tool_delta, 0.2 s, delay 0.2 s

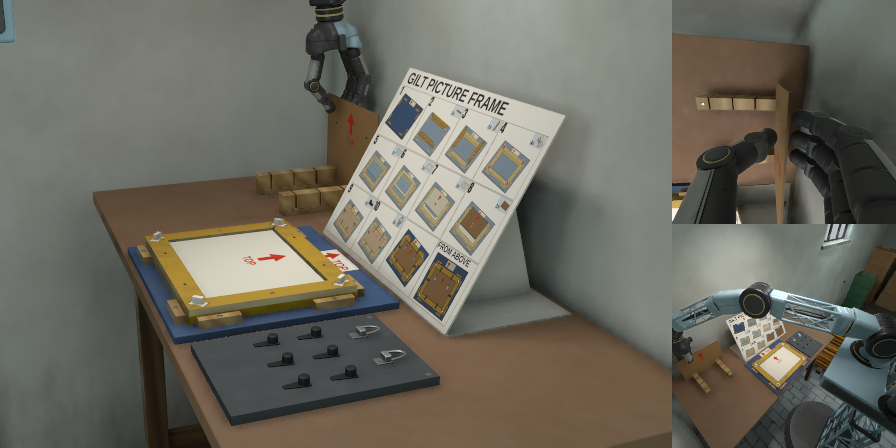R 6 358 1946, 10 99 4, 92 -11 37, 17, tips 0 -21 176, 30 20 178, 0 19 178, -30 19 178. Base. Camera 538, 0 31 95, 100 0 0

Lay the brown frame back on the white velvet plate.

R500500500500500500492t500505500i500495500m500495500r500496500 B500500500
